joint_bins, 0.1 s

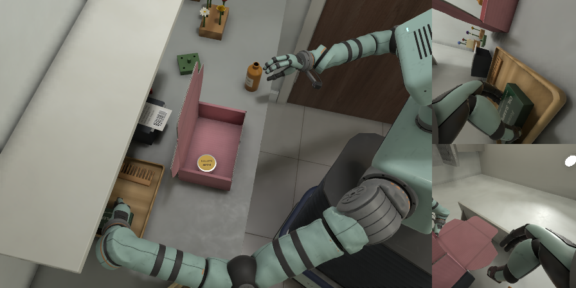R joints 45 58 -43 119 51 18 -4, 523 -48 132, 49 80 -35, 13 33 93, 40, tips 13 13 104, 18 65 105, 3 66 105. L joints 42 56 19 62 104 -95 -65, 613 545 21, 41 21 -89, -46 89 0, 52, tips 12 -8 104, 17 -72 106, 3 -72 105. Torso joints 108. Base. Camera 272 635 982, 24 -41 -88, -80 -60 5

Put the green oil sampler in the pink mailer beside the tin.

128 128 128 128 128 128 128 126 128 128 128 128 128 128 128 128 128 128 128 128 128 128 128 128 114 128 127 128 128 128 128 128 128 128 128 128 128 128
